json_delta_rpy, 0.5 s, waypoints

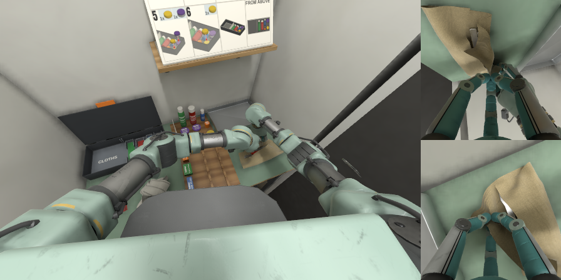R 563 -348 838, 2 -40 -92, -81 53 -24, 1, tips 0 -9 148, 8 4 149, -7 4 149. L 489 -265 906, 36 -51 -78, 76 65 -7, 0, tips 0 8 148, 6 -5 149, -3 -1 147. Base. Head -5 55. Camera 99 -9 1531, 57 -5 -82, -9 -100 0

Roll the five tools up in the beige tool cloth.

{"right": {"position": {"x": -8.7, "y": -18.0, "z": 25.6}, "rotation": {"roll": 6.2, "pitch": -7.4, "yaw": -14.8}, "grip": 0.23, "thumb": {"thumb_x": 0.0, "thumb_y": 25.3, "thumb_z": -15.9}, "index": {"index_x": -31.8, "index_y": -18.0, "index_z": -25.9}, "middle": {"middle_x": 31.9, "middle_y": -18.3, "middle_z": -26.7}}, "left": {"position": {"x": -2.3, "y": -0.3, "z": -0.3}, "grip": 0.25, "thumb": {"thumb_x": 0.0, "thumb_y": -26.5, "thumb_z": -16.8}, "index": {"index_x": -32.7, "index_y": 21.0, "index_z": -27.9}, "middle": {"middle_x": 26.9, "middle_y": 14.6, "middle_z": -23.3}}, "base": {"forward": 0.1, "left": 0.1, "turn_left": 0.0}}
